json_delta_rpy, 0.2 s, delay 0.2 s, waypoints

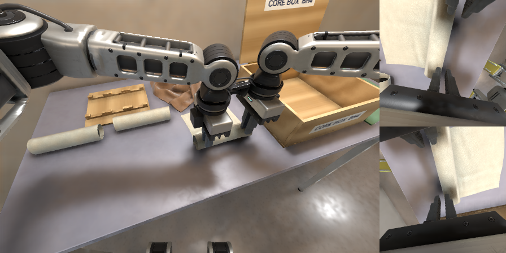R 411 -163 62, 0 0 -100, 95 30 0, 12. L 373 -48 54, 0 0 -100, -96 -30 0, 12. Base. Head 0 49. Camera 118 0 399, 66 0 -75, 0 -100 0

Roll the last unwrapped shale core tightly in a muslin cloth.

{"right": {"position": {"x": -0.7, "y": -0.9, "z": -5.4}, "rotation": {"roll": 0.1, "pitch": 0.0, "yaw": 0.0}}, "left": {"position": {"x": 0.6, "y": 0.6, "z": -1.4}, "rotation": {"roll": 0.0, "pitch": 0.2, "yaw": 0.0}}}
